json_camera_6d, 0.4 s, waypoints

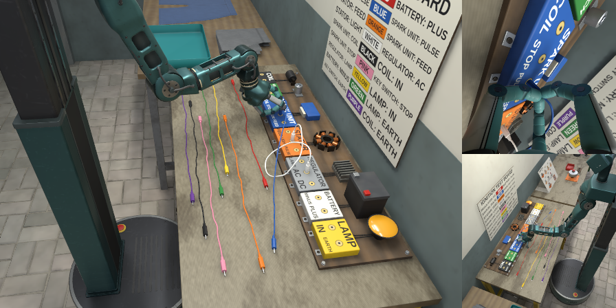R 176 -160 1267, 77 40 50, 62 -66 -43, 1, tips 0 -5 133, 9 5 138, -9 5 137. Base. Camera 755, 3 -76 -65
{"arm": {"position": [0.176, -0.160, 1.267], "rotation": [-0.153, -0.640, 0.753, 0.619, -0.656, -0.431], "gripper": 0.001, "thumb": [0.000, -0.005, 0.133], "index": [0.009, 0.005, 0.138], "middle": [-0.009, 0.005, 0.137]}, "base": [0.000, 0.000, 0.000]}

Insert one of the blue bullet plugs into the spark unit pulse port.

{"arm": {"position": [0.177, -0.160, 1.267], "rotation": [-0.152, -0.639, 0.754, 0.620, -0.656, -0.430], "gripper": 0.023, "thumb": [0.000, -0.020, 0.138], "index": [0.018, 0.010, 0.137], "middle": [-0.018, 0.010, 0.137]}, "base": [0.000, 0.000, 0.000]}
